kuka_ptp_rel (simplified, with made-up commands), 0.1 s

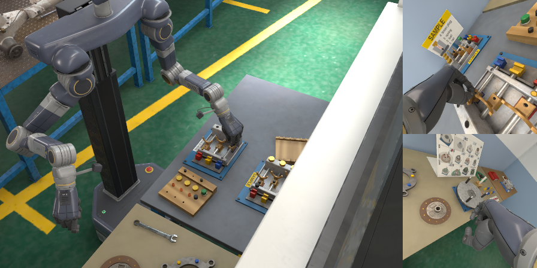R joints 107 54 -77 111 34 -83 39, 356 -521 222, 0 0 -100, 67 -75 0, 10, tips 18 29 106, 18 65 108, 6 43 74, -10 40 66, -21 39 59. L joints 84 16 -94 101 12 -60 -2, 472 194 64, 5 7 -100, -97 24 -3, 0, tips 13 -43 123, 19 -50 125, 7 -43 69, -10 -40 61, -21 -40 55. Torso joints 618. Base. Camera 1122 -849 1358, -43 55 -71, 80 60 -2

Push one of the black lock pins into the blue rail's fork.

R: GRIP(10.4)
L: PTP_REL {A1 -0.81, A2 0.19, A3 0.78, A4 0.53, A5 0.09, A6 -0.72, A7 0.23}
L: SET_thumb({thumb_x -0.9, thumb_y 7.9, thumb_z 3.4})
L: SET_index({index_x -1.1, index_y -8.3, index_z 4.0})
L: SET_middle({middle_x 0.0, middle_y -0.1, middle_z -1.9})
L: SET_little({little_x -0.3, little_y -0.1, little_z -1.6})
